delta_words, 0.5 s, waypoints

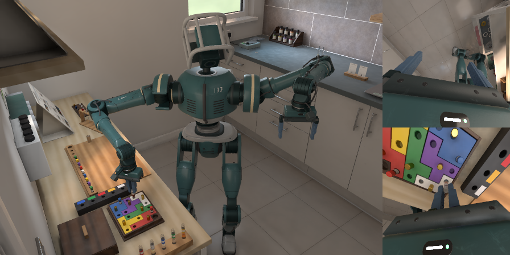R -309 938 1053, 0 100 0, -95 0 31, 12. L 383 658 1020, 0 100 0, -99 0 14, 110. Base. Camera 1013, -2 51 86, 100 4 0

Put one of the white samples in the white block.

R left 1 down 9 near 1 tipaway 0 close 3 B500500500
